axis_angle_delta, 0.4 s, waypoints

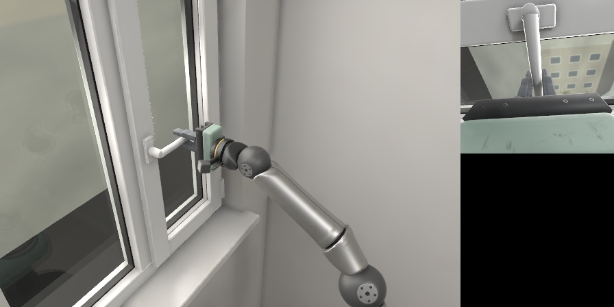R 696 -185 1368, 100 0 0, 0 0 100, 16. Base. Camera 139 430 1829, 46 -71 -53, -84 -54 0

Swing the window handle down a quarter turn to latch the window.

position: 0.8 0.2 -2.0; rotation: 1.00 0.08 -0.01 5.2; gripper: 0.0
base: 0.0 0.0 0.0
